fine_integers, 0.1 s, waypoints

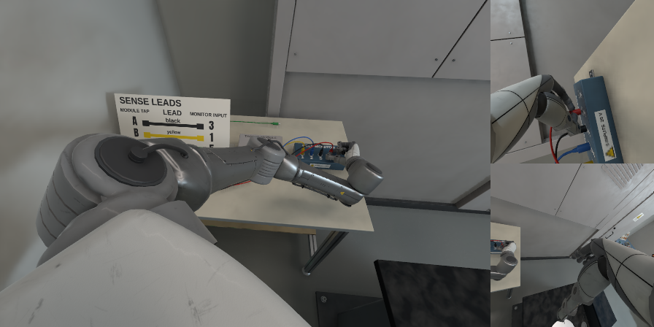R 542 -145 558, 0 0 -100, 100 0 0, 104, tips 9 -10 133, 25 112 135, 7 113 135, -11 113 131. L 757 237 66, 8 86 -50, -100 6 -6, 0, tips 18 -40 122, 19 -61 123, 7 -48 68, -11 -47 60. Base. Head 46 51. Camera 108 54 707, 44 46 -77, 72 -70 0
54229,-14505,55844,-22210,-22215,10,10370,877,-988,13310,2490,11225,13492,653,11268,13535,-1138,11308,13135,75746,23657,6615,-15422,15821,8251,0,1790,-3967,12186,1947,-6126,12309,706,-4837,6772,-1083,-4653,5975,0,0,0,7986,8823

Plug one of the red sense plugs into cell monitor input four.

54415,-14463,55772,-22213,-22215,19,10370,878,-985,13311,2491,11221,13493,655,11266,13535,-1140,11305,13136,75783,23781,5620,-15421,15856,8272,0,1990,-6067,11186,2247,-4326,11309,704,-4841,6768,-1084,-4656,6053,-41,-38,-9,7857,8839
